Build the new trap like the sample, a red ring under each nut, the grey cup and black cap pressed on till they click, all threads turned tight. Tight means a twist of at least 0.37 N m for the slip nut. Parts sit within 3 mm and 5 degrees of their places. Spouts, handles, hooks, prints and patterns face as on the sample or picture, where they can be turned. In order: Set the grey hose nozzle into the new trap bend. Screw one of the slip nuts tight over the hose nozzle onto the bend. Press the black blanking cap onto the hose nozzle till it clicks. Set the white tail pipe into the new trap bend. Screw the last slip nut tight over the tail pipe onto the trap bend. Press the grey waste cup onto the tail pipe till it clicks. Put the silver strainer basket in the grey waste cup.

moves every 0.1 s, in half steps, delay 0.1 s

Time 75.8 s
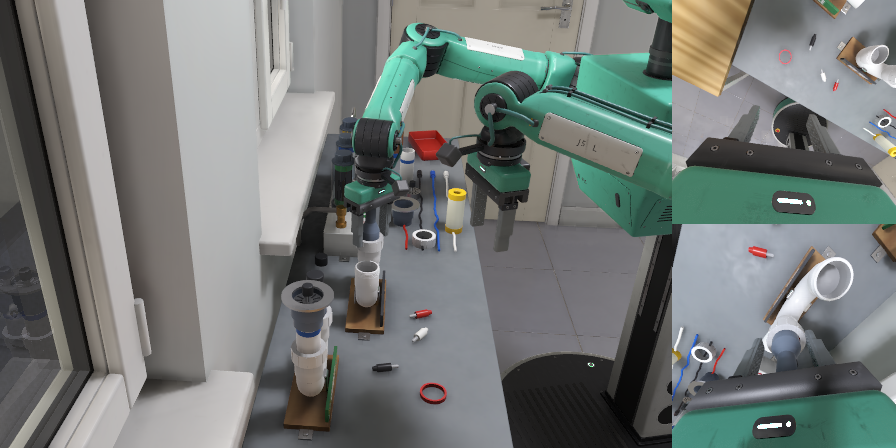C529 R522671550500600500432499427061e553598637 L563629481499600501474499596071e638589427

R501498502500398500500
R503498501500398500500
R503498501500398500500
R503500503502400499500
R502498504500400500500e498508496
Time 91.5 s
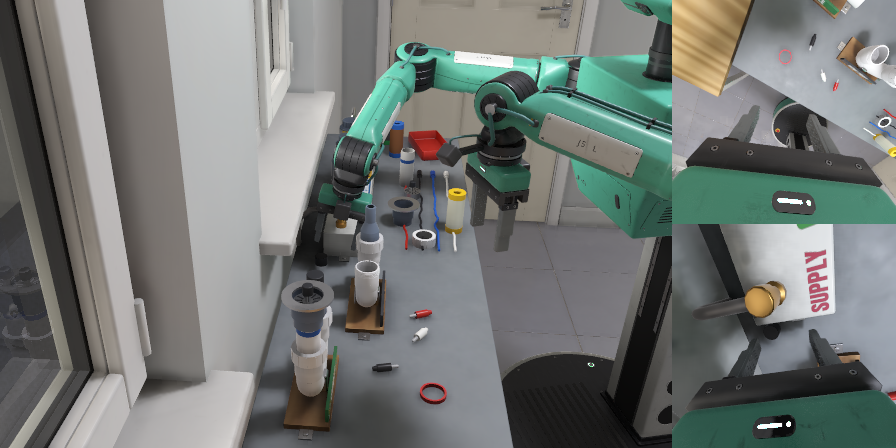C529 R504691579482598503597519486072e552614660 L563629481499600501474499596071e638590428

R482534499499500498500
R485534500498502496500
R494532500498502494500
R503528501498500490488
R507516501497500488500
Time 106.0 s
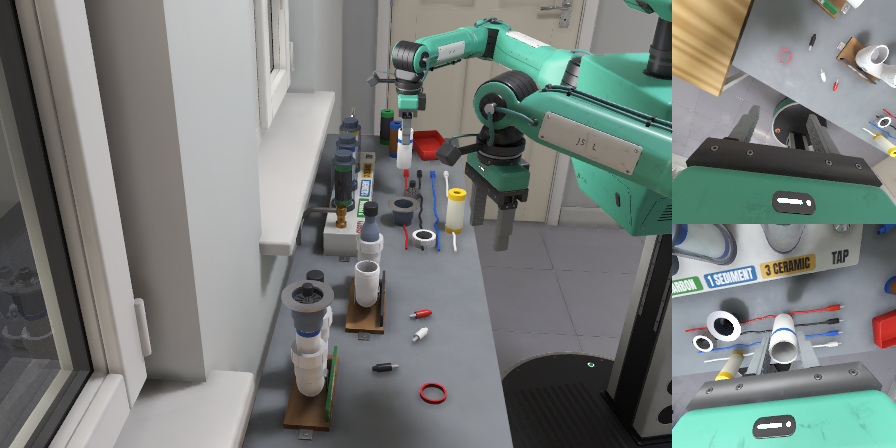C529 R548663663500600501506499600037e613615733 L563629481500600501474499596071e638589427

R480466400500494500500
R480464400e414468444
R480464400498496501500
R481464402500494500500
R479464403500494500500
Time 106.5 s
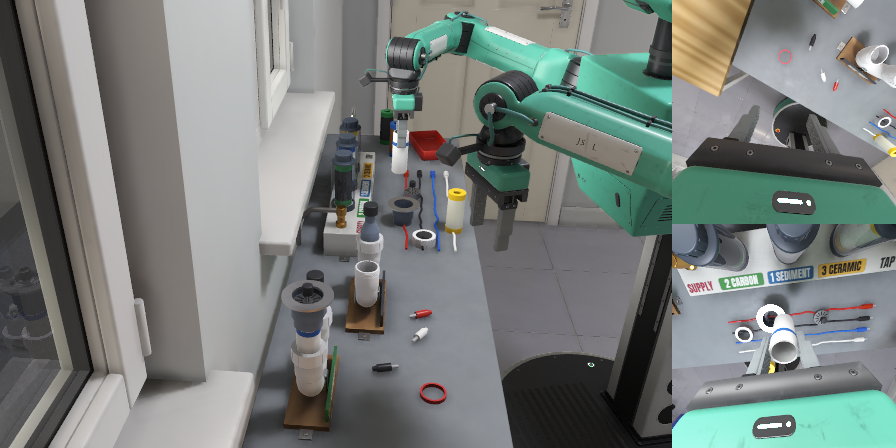C529 R542653635500600501502499600037e589607719 L563629481499600501474499596071e638589428

R479466403
R481464402499496503500e436470418
R479464403499494503500e442470416
R479464403e446472412
R481466402500496500500e451472408
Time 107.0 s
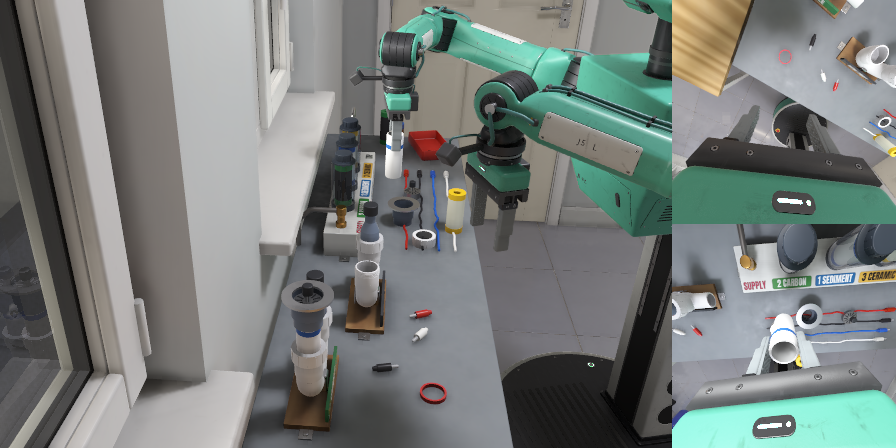C529 R536644607500600501497499600037e570599697 L563629481499600501473499596071e638589427

R479466401500494500500
R479464403498494501500
R480464404499496503500
R479464403499496503500
R481464402498494501500
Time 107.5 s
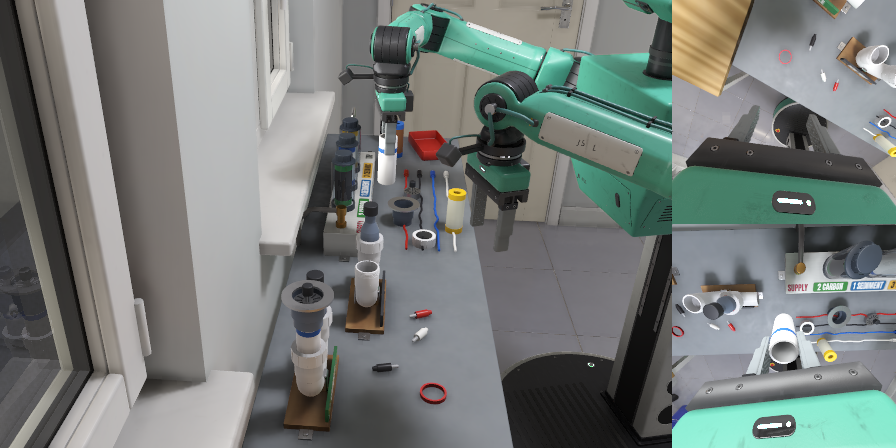C529 R530634580500600501493499600037e559593670 L563629481499600501473499596071e638589427

R479464403e487478395
R479464403501496502500
R479464403501494502500
R479468403499494503500
R479480403499494503500
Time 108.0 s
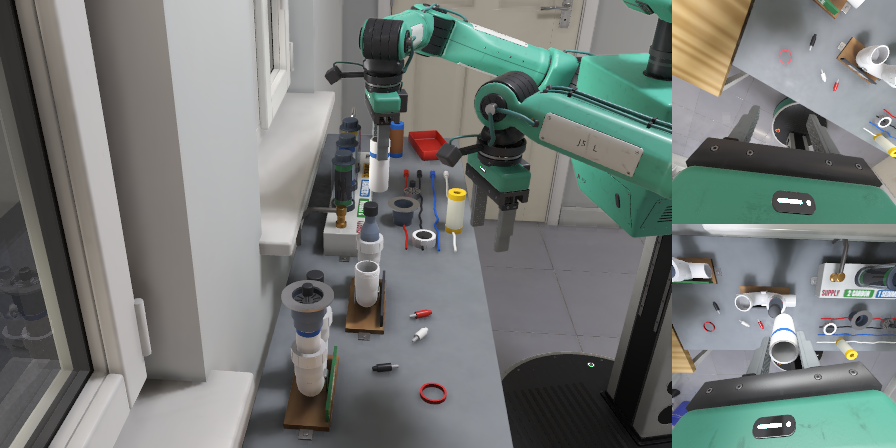C529 R524625551500600501488499599037e556587641 L563629481499600501473499596071e638589427

R480498404498492501500
R482530414
R484558431
R488580455499500503500
R495588478
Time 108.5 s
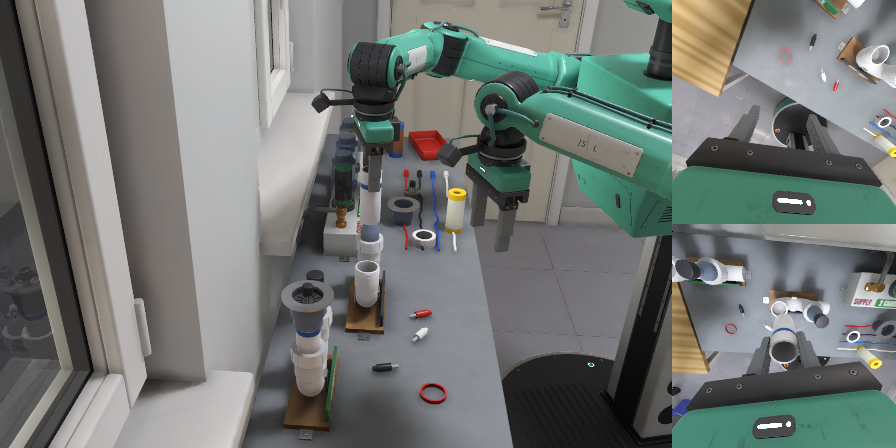C529 R520633527500600501484499599037e559590613 L563629481499600501473499596071e638589428

R500572496
R501546502
R502522504
hold
hold
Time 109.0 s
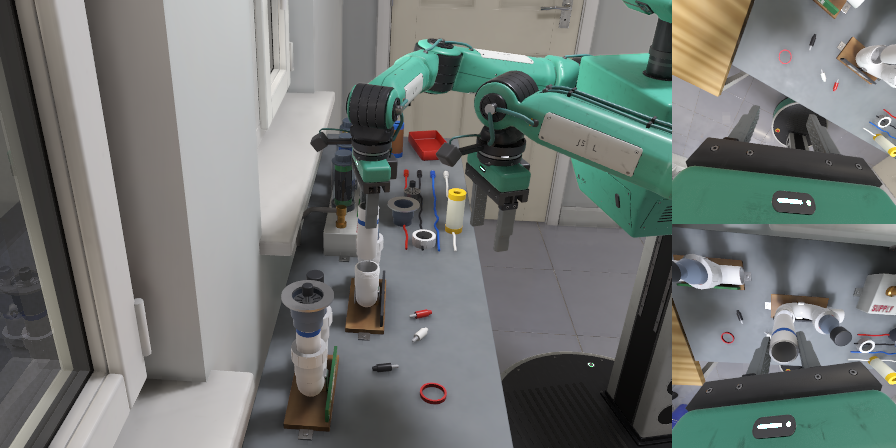C529 R519647526499600500484500599037e557599611 L563629481499600501474499596071e638589428

hold
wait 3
R502498506
hold
hold
hold
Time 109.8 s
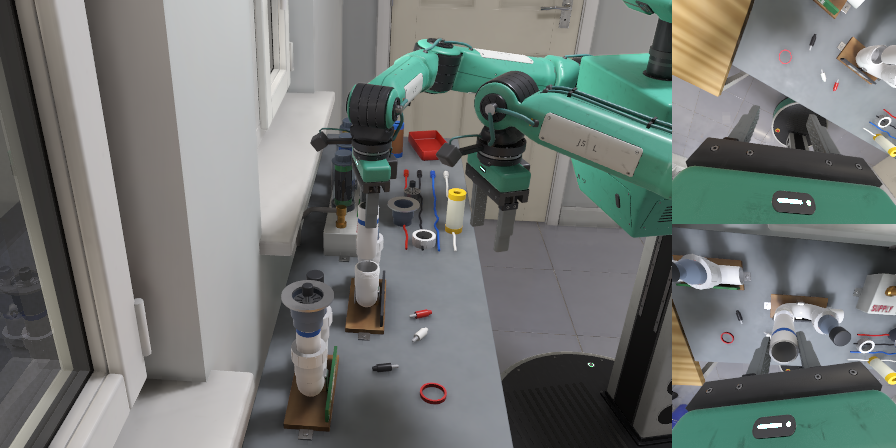C529 R519647526499600500484500599037e557599612 L563629481499600501474499596071e638589428

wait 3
R504512505
R506526504
R504532505499500498500
R503532503
R503530503
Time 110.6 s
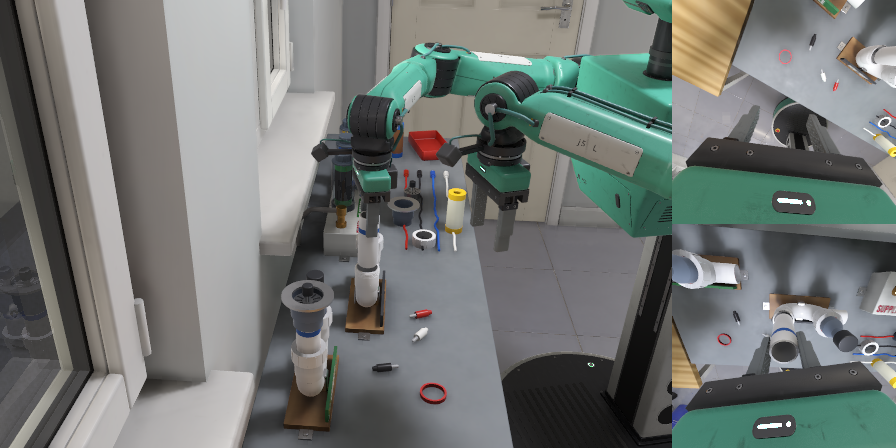C529 R519653526500600500484500599037e556602612 L563629481499600501474499596071e638589428

R503530503
R502528504
R503524503
R503512503
hold
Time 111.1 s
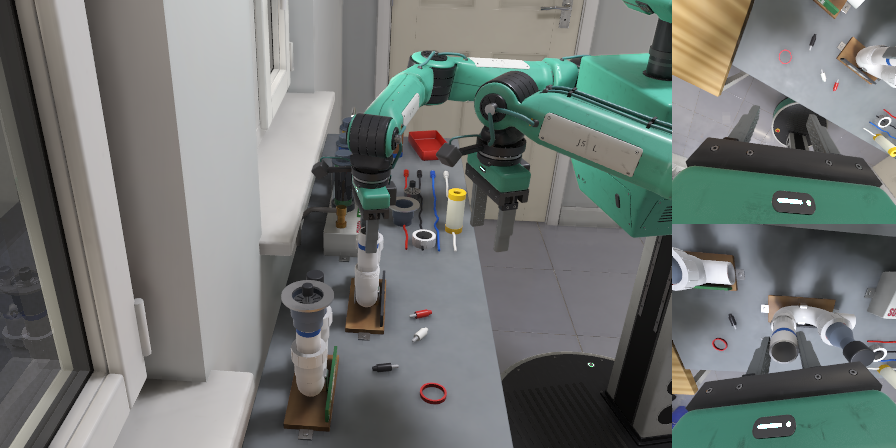C529 R519661526500600500484500599037e555606613 L563629481499600501474499596071e638589428

hold
R503500503500500500517
hold
hold
hold
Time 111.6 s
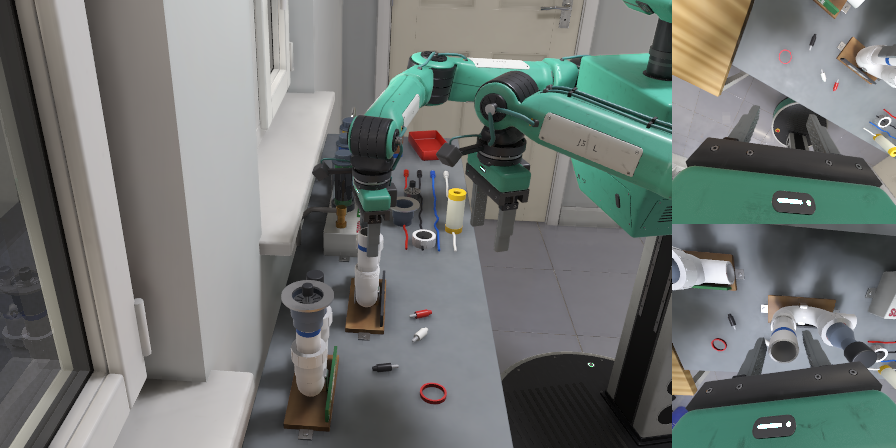C529 R520661526500600500484500599054e555606613 L563629481499600501473499596071e638589428

hold
hold
R501476502 L496516502500500500497
R502454504e505474491 L488538498
R504434509 L482564494
R508426520 L475582491
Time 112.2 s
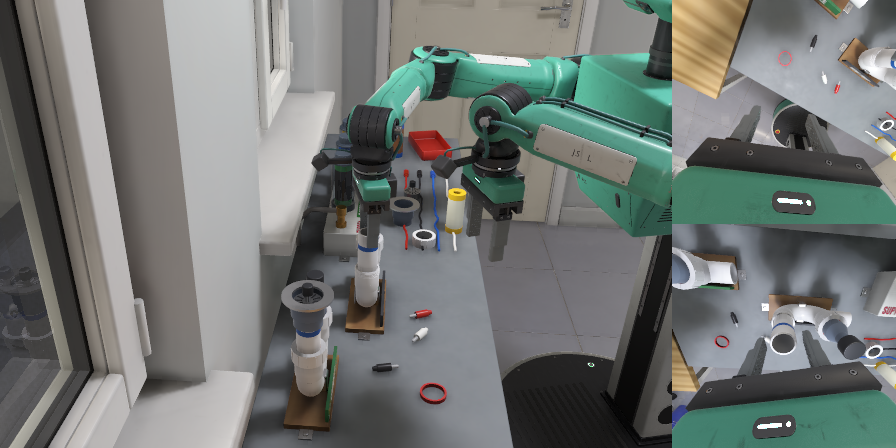C529 R520655527500600500484500599054e555603613 L561635480500600501474499596068e637591427

R520438548 L471594493
R529456577500500500516 L469598493e474528504
R534464594 L469598493
R537468601 L472596490
R539468601 L474598489
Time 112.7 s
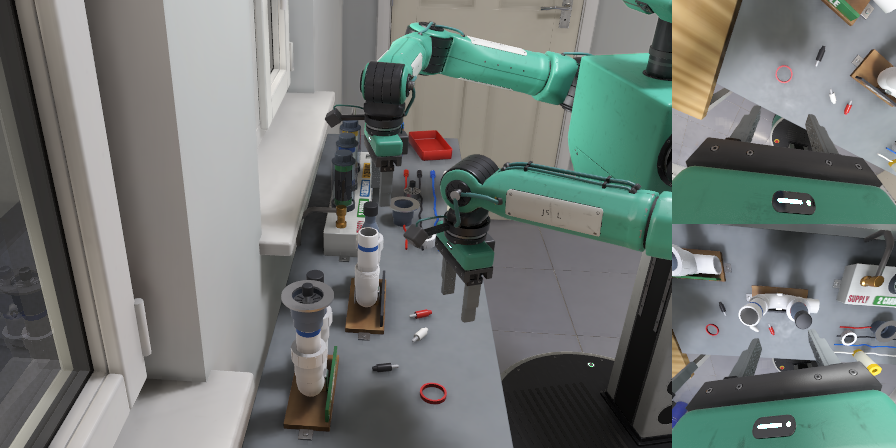C529 R526641544499600500484500599070e554595630 L552662477500600501473499596068e631599427

R539470601 L477600492e471534508
R540470602501500497500 L483598496e472530510
R540470602 L490590498e477532507
R539470599 L496568500e480526508
R535472591e524492585 L501544502
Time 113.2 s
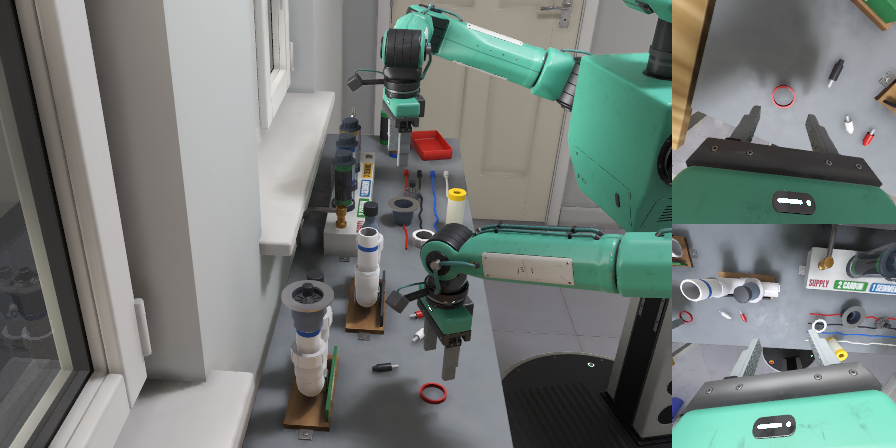C529 R536633571499600500483500599070e556591659 L547689475500600501473499596068e625609429

R527478571e520494565 L503520501
R520484548e515496541
R510494524
R503498507
hold
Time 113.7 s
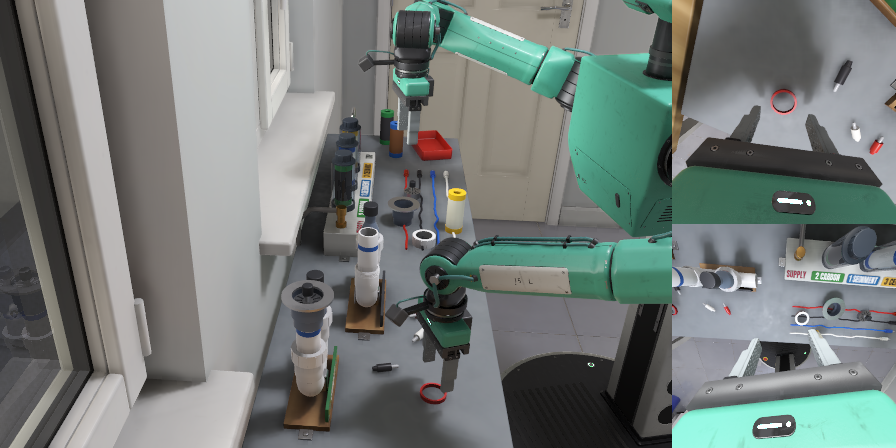C529 R541629585500600500483500599070e561589675 L547693475500600501473499596068e624610429

hold
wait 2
L502496504
L500496506
hold
L501498502
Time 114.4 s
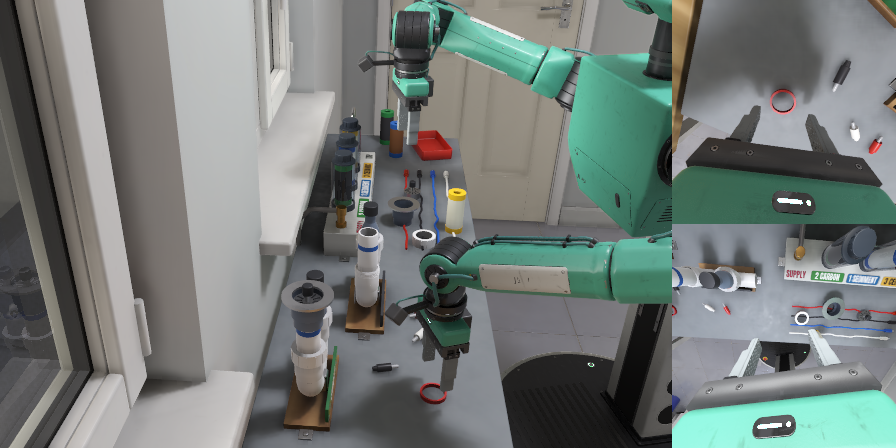C529 R541629585500600500484500599070e561589674 L547693476500600501473499596068e624610429

hold
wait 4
L500508500498500501500
L499522498
L498536496
L498542496497500499500
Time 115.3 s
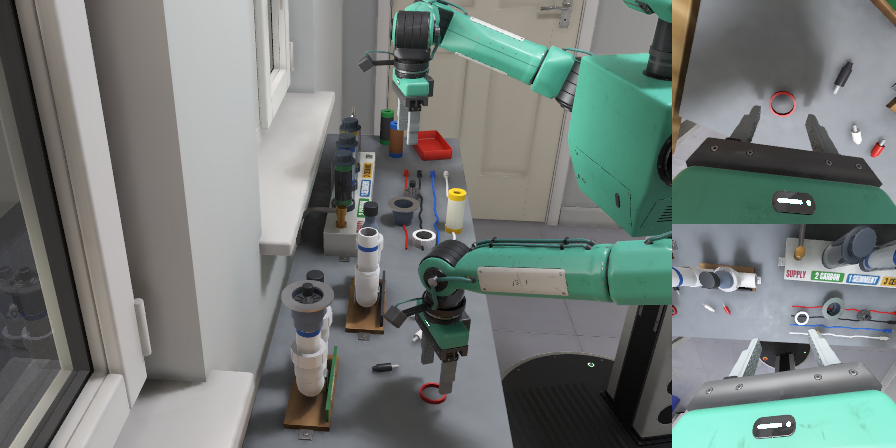C529 R541629585500600500484500599070e561589674 L546695475499600500473499596068e623611430

L499534498
L500524500
R503498503 L503510501
L503502503
hold
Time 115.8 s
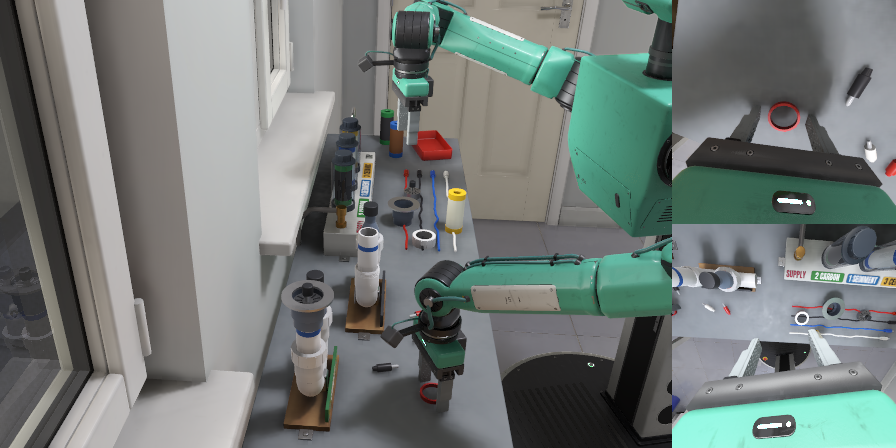C529 R541629585500600500484500599070e561589675 L546704475500600499473501596068e621615431

hold
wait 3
L503498501502502499500
L503496501
hold
L501496502
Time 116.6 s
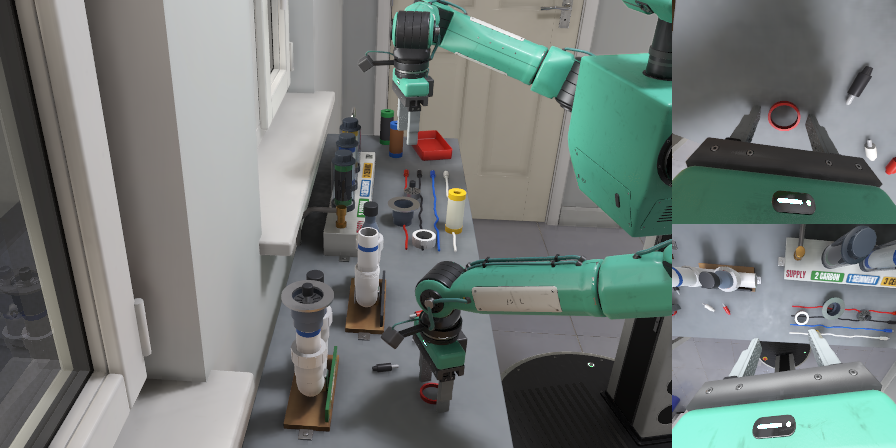C529 R541629585500600500484500599070e561589675 L546704475500600500474500596068e621615431

L501496502500500500474
hold
hold
hold
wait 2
L503496501
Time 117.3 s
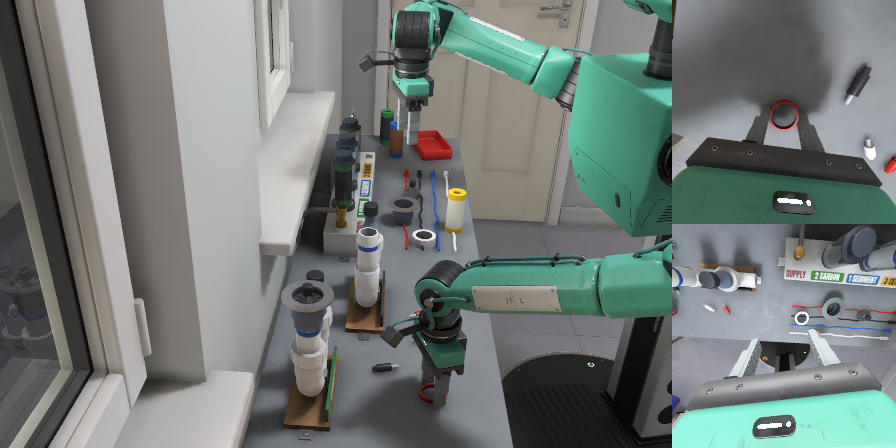C529 R541629585500600500484500599070e561589675 L546703475500600501474500597042e621615431

L503480501
L501460502
L499434507
L493414516e496462506
L489406526
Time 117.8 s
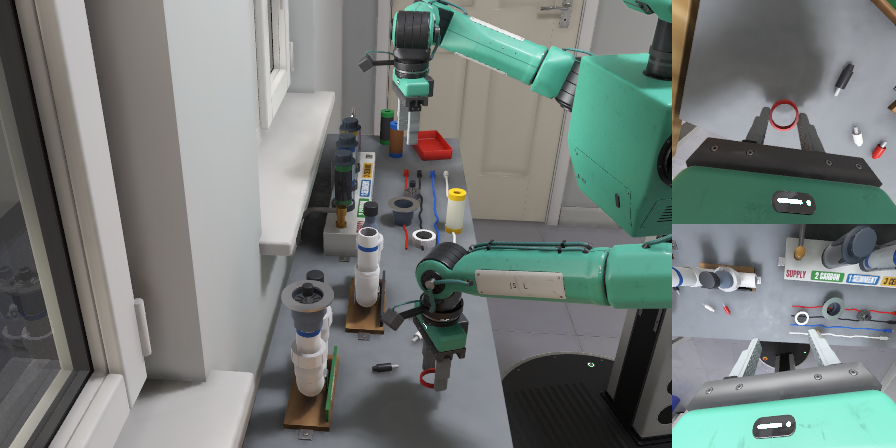C529 R541629585500600500484500599070e561589675 L545693476500600501474499597042e623612430

L483404537500498500500
L477412550500488500500
L472420559498480501500
L469428567499478498500e448462543
L467432572500480500500
